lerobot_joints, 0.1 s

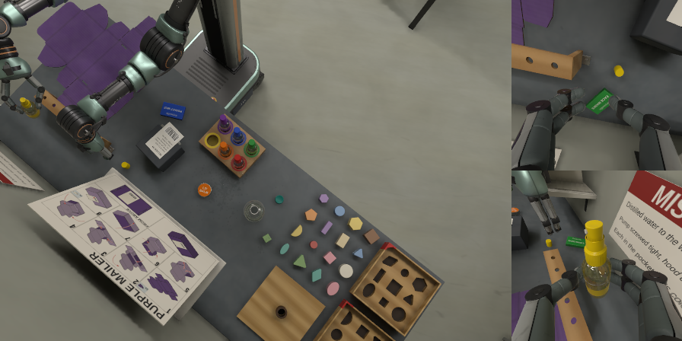R joints 30 -6 77 39 -69 19, 695 -42 223, 53 66 -53, 85 -45 29, 30, tips 0 -24 145, 12 23 146, -12 24 146. L joints 43 -5 60 -3 -92 -79, 673 187 142, 19 -3 -98, -15 99 -6, 33, tips 0 26 145, 12 -25 147, -12 -24 146. Torso joints 843. Base. Camera 554 746 1303, -13 -10 -99, -63 78 0
{"right_j1.pos": 30.4, "right_j2.pos": -5.7, "right_j3.pos": 77.2, "right_j4.pos": 38.6, "right_j5.pos": -68.8, "right_j6.pos": 18.5, "right_grip.pos": 24, "right_thumb_x.pos": 0.0, "right_thumb_y.pos": -23.8, "right_thumb_z.pos": 145.0, "right_index_x.pos": 11.5, "right_index_y.pos": 23.2, "right_index_z.pos": 145.7, "right_middle_x.pos": -11.5, "right_middle_y.pos": 23.7, "right_middle_z.pos": 145.9, "left_j1.pos": 43.3, "left_j2.pos": -5.0, "left_j3.pos": 59.8, "left_j4.pos": -2.6, "left_j5.pos": -92.0, "left_j6.pos": -78.6, "left_grip.pos": 27, "left_thumb_x.pos": 0.0, "left_thumb_y.pos": 25.9, "left_thumb_z.pos": 145.5, "left_index_x.pos": 11.5, "left_index_y.pos": -24.8, "left_index_z.pos": 146.8, "left_middle_x.pos": -11.5, "left_middle_y.pos": -24.4, "left_middle_z.pos": 146.4, "t1.pos": 843.4, "forward.pos": 0.0, "left.pos": 0.0, "turn_left.pos": 0.0}

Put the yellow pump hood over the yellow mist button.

{"right_j1.pos": 30.4, "right_j2.pos": -5.7, "right_j3.pos": 77.2, "right_j4.pos": 38.6, "right_j5.pos": -68.8, "right_j6.pos": 18.5, "right_grip.pos": 12, "right_thumb_x.pos": 0.0, "right_thumb_y.pos": 6.7, "right_thumb_z.pos": 130.9, "right_index_x.pos": 11.5, "right_index_y.pos": 1.0, "right_index_z.pos": 137.6, "right_middle_x.pos": -11.5, "right_middle_y.pos": -1.3, "right_middle_z.pos": 136.7, "left_j1.pos": 41.8, "left_j2.pos": -3.9, "left_j3.pos": 57.2, "left_j4.pos": -5.3, "left_j5.pos": -88.3, "left_j6.pos": -70.0, "left_grip.pos": 27, "left_thumb_x.pos": 0.0, "left_thumb_y.pos": 26.4, "left_thumb_z.pos": 145.1, "left_index_x.pos": 11.5, "left_index_y.pos": -25.3, "left_index_z.pos": 147.2, "left_middle_x.pos": -11.5, "left_middle_y.pos": -24.8, "left_middle_z.pos": 146.5, "t1.pos": 843.4, "forward.pos": 0.0, "left.pos": 0.0, "turn_left.pos": 0.0}
